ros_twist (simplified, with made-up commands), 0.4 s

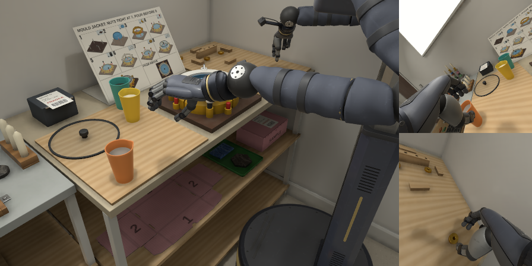R 338 -432 881, 0 0 -100, 39 -92 0, 39, tips 15 20 124, 24 74 126, 6 74 125, -10 41 66, -21 39 60. L 374 354 1000, 50 7 -87, -86 -11 -50, 44, tips 15 -18 124, 21 -76 125, 4 -77 125, -12 -77 121, -27 -78 109. Base. Camera -28 913 1396, 41 -72 -56, -87 -49 -1

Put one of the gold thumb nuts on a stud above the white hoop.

right_twist: {linear: {x: 0.003, y: 0.001, z: -0.073}, angular: {x: 0.00, y: 0.00, z: 0.00}}
right_gripper: {position: 0.039}
right_thumb: {thumb_x: 0.000, thumb_y: 0.000, thumb_z: 0.000}
right_index: {index_x: 0.000, index_y: 0.000, index_z: 0.000}
right_middle: {middle_x: 0.000, middle_y: 0.000, middle_z: 0.000}
right_ring: {ring_x: 0.000, ring_y: 0.000, ring_z: 0.000}
right_little: {little_x: 0.000, little_y: 0.000, little_z: 0.000}
left_twist: {linear: {x: 0.000, y: 0.000, z: 0.000}, angular: {x: 0.00, y: 0.00, z: 0.00}}
left_gripper: {position: 0.044}
left_thumb: {thumb_x: 0.000, thumb_y: 0.000, thumb_z: 0.000}
left_index: {index_x: 0.000, index_y: 0.000, index_z: 0.000}
left_middle: {middle_x: 0.000, middle_y: 0.000, middle_z: 0.000}
left_ring: {ring_x: 0.000, ring_y: 0.000, ring_z: 0.000}
left_little: {little_x: 0.000, little_y: 0.000, little_z: 0.000}
cmd_vel: {linear: {x: 0.000, y: 0.000}, angular: {z: 0.000}}
